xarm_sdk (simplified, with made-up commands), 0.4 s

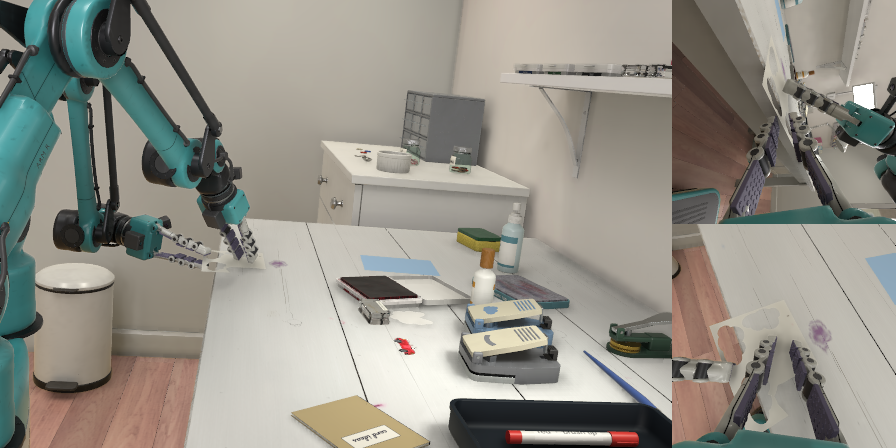R 481 428 22, 43 42 -80, 69 -72 0, 24. L 397 459 3, 75 -65 -12, 9 -8 99, 17. Camera 170 -955 394, 33 92 -21, 94 -32 10
right.set_servo_cartesian([481.2, 427.8, 22.4, -179.9, -37.3, 43.9])
right.set_gripper_position(175)
left.set_servo_cartesian([396.5, 458.6, 3.3, 96.9, 0.1, 49.1])
left.set_gripper_position(124)

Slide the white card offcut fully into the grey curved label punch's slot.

right.set_servo_cartesian([481.5, 429.2, 19.4, -179.9, -37.1, 44.0])
right.set_gripper_position(176)
left.set_servo_cartesian([406.9, 452.4, 1.8, 97.0, 0.2, 47.9])
